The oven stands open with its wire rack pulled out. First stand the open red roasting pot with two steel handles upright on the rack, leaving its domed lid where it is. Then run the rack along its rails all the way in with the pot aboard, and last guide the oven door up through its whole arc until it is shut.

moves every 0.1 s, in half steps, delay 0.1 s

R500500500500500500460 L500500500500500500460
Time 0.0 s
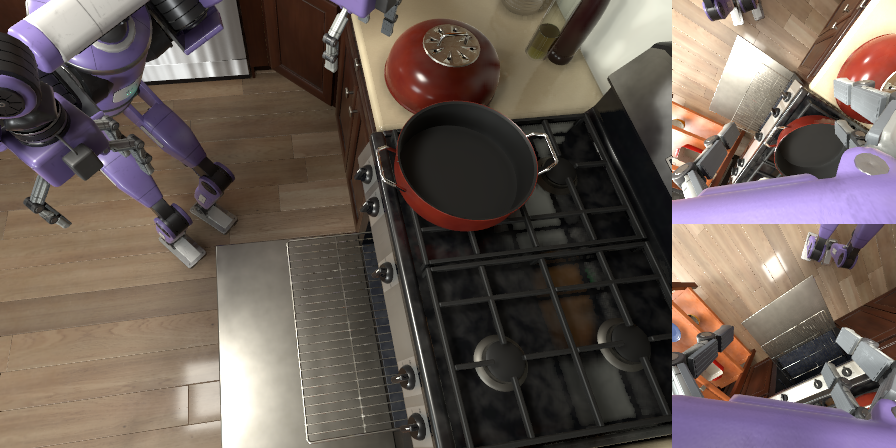C565 R415654331500600500560500580128e345632309 L515649408500600500560500580128e498626481

R511502501499506498460 L506502500499500498460
R530504504501516496460e520498496 L515506502497498497460
R556506507502530493500e540498493 L528512503496496493500
R584508509503544489460e553502489 L540516503493494490460
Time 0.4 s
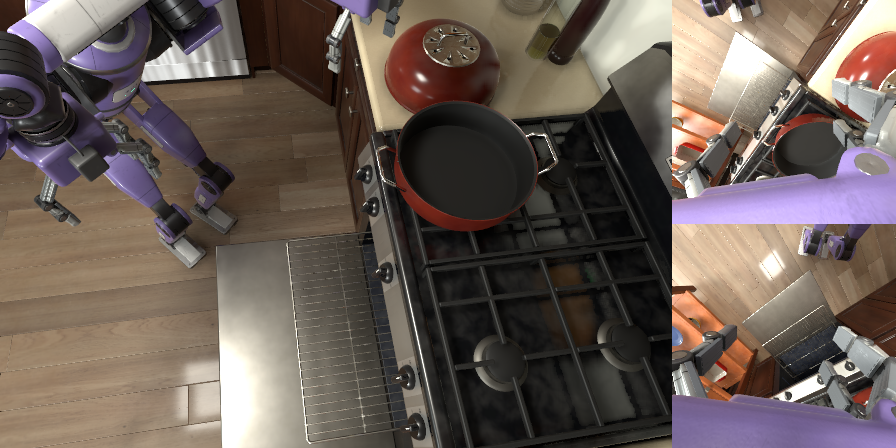C565 R422655332503600501569497572106e349632308 L518650408503600498558500581112e498627482

R598510510504552484460e562498493 L547518503492494488460
R605510512503556482460 L551518504492492488460
R605510512505558482460 L552518506492492486474
R608512513505558482468 L552520506492492486500
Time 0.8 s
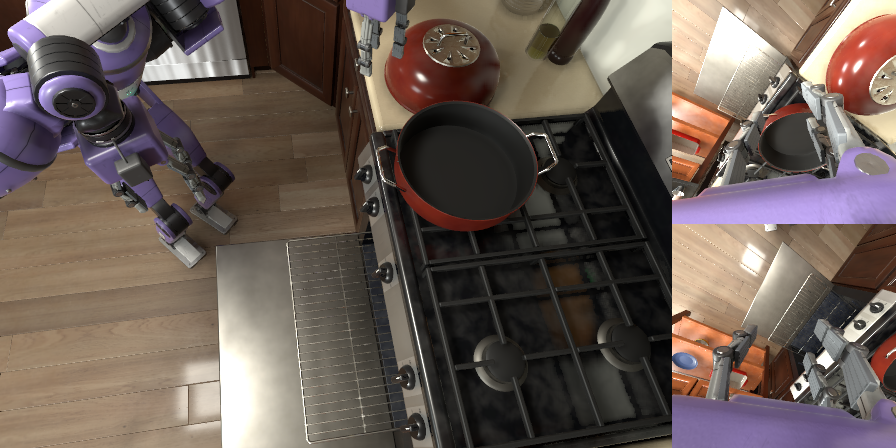C565 R445657334515599500592486537060e363630307 L529654409513599493554499584045e499630486

R607512511506558484500 L551520504492492486500
R609512511508556483500 L551520504492492486500
R607514511509556481500 L551520504492494486500
R607514511511558480500e565502511 L551518504490494486500
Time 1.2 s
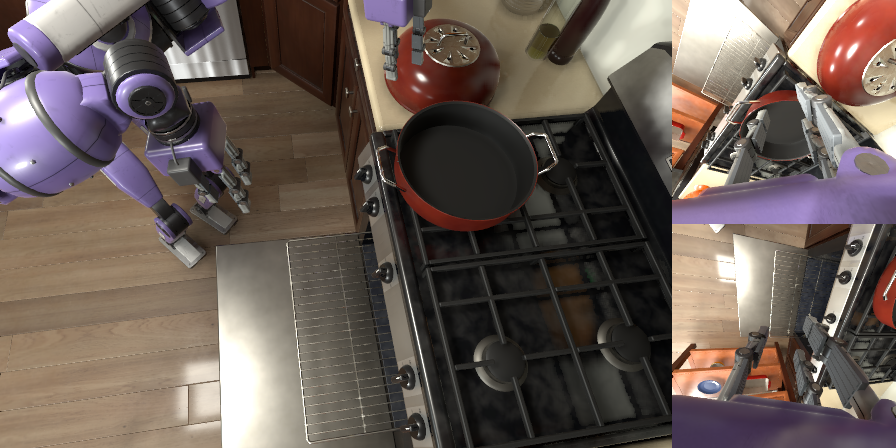C565 R465659336524597497597476499046e375628309 L540658410522597488549499587046e499633489

R607512511513558482500 L551518504490492486500
R607514511513556482500 L551520504492492486500
R607516511515556481500 L551520504492492486500
R607516511517556481500 L551518504492492486500
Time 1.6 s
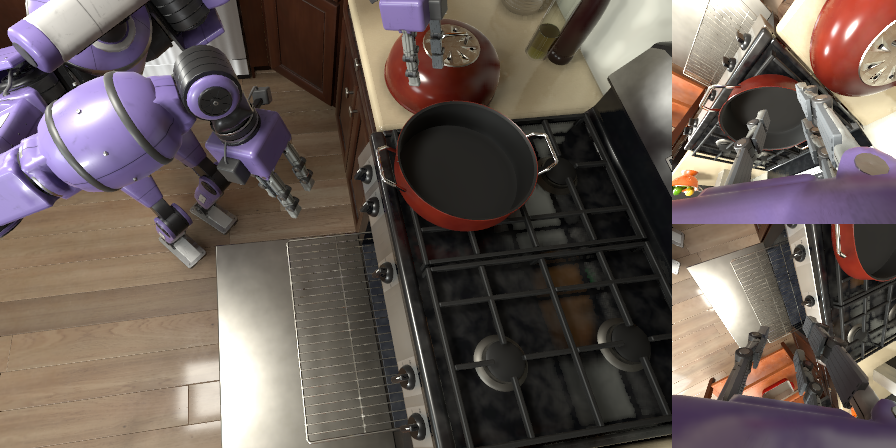C565 R492663339535593494580467451046e395628314 L552663411534592483544500590046e500637493

R607516511517554479500 L552518506492492486500
R607516511519554478500e561500533 L552520506492494486500
R607516511521554478500 L549520505492494486500
R605516510521554478500 L549518505492492486500e497504511
